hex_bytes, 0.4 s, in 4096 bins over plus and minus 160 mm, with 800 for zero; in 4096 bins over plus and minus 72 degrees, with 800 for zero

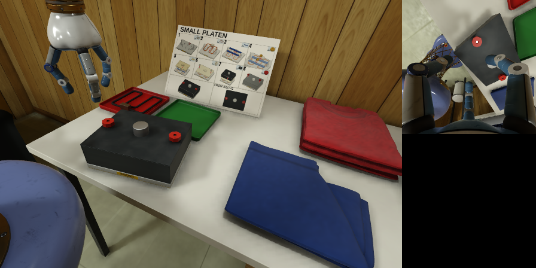R -235 206 425, 0 100 1, 99 0 12, 70, tips 0 -43 147, 37 21 146, -37 22 146. Camera 416, 4 60 80, 100 -7 0

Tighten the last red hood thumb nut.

7987EC7FA7F87F578B823800800800800800800800800800
